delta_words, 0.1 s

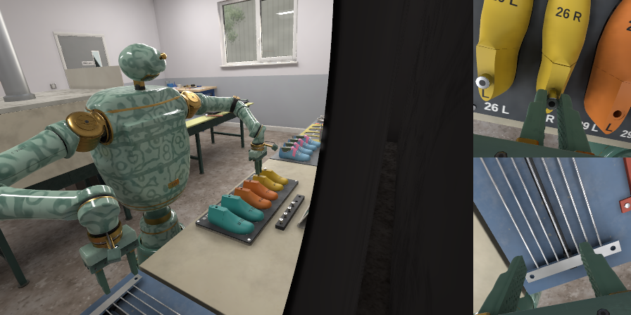R -317 483 455, 0 100 0, -65 0 -76, 60. L 79 531 1135, 0 100 0, -52 0 -85, 13. Base. Camera 625, -2 37 93, 100 6 0

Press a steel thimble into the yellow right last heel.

R right 0 L down 9 close 13 B500500500
